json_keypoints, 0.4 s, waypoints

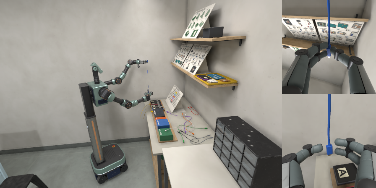R 779 -7 1023, 60 80 -7, 80 -60 2, 24, tips 0 -21 129, 12 20 131, -12 20 131. L 774 -13 1491, 73 -68 0, 68 73 0, 3, tips 0 10 145, 12 -10 146, -12 -10 147. Base. Camera -334 -1764 1800, 46 82 -35, 86 -51 -8
{"right": {"points": [707.1, -103.3, 1032.1, 761.1, 5.7, 1023.0, 796.4, -20.5, 1023.8], "thumb": [0.0, -21.4, 129.5], "index": [11.5, 19.7, 130.9], "middle": [-11.5, 19.7, 130.8]}, "left": {"points": [686.7, 69.2, 1490.9, 782.0, -4.7, 1491.2, 766.4, -21.2, 1491.1], "thumb": [0.0, 10.0, 145.2], "index": [11.5, -9.6, 146.3], "middle": [-11.5, -10.0, 146.7]}, "base": [0.0, 0.0, 0.000]}

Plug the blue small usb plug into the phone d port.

{"right": {"points": [707.2, -102.4, 1032.0, 762.7, 5.4, 1022.9, 794.8, -18.5, 1023.5], "thumb": [0.0, -18.4, 129.5], "index": [11.5, 16.7, 130.9], "middle": [-11.5, 16.7, 130.8]}, "left": {"points": [687.9, 70.1, 1491.6, 781.5, -5.7, 1491.0, 767.7, -20.1, 1490.9], "thumb": [0.0, -3.2, 139.2], "index": [11.5, 0.5, 142.2], "middle": [-11.5, 1.2, 141.7]}, "base": [-0.3, 0.0, 0.001]}
